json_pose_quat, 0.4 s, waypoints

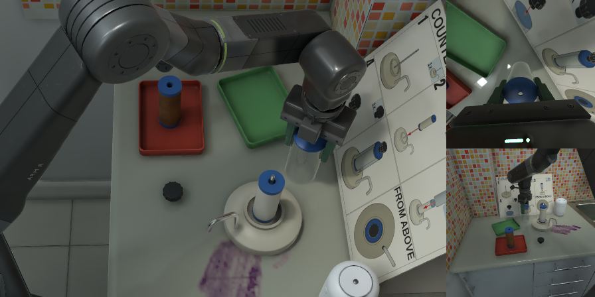R 691 -52 87, -1 0 -100, 54 -84 0, 58. Camera 181 -508 1122, 31 43 -85, 86 -50 6
{"arm": {"position": [0.691, -0.052, 0.087], "rotation": [0.001, -0.959, -0.282, 0.003], "gripper": 0.058}}

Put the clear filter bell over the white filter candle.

{"arm": {"position": [0.663, -0.065, 0.240], "rotation": [0.002, -0.959, -0.282, 0.003], "gripper": 0.048}}
